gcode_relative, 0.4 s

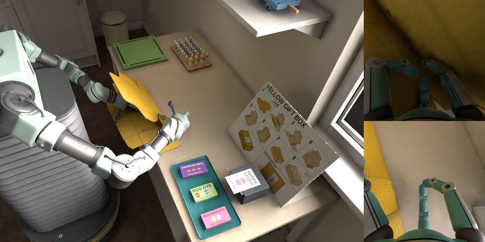R 640 -157 45, 51 62 -60, 77 -64 -1, 65, tips 0 -110 127, 6 0 143, -6 0 143. L 507 24 21, 82 -24 -51, -49 15 -86, 9, tips 0 0 146, 16 -9 108, -16 -9 108. Base. Camera 223 -961 1036, 31 60 -74, 90 -44 2

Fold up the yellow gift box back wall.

T1 G91 G1 X8.1 Y0.3 Z4.3 A0.9 B-0.8 C-0.2 S49.0
T1 M100 (thumb) 0.0 -1.6 -0.9
T2 G91 G1 X0.0 Y0.0 Z0.0 A0.0 B0.0 C0.0 S24.6
T2 M100 (thumb) 0.0 -1.0 -0.1
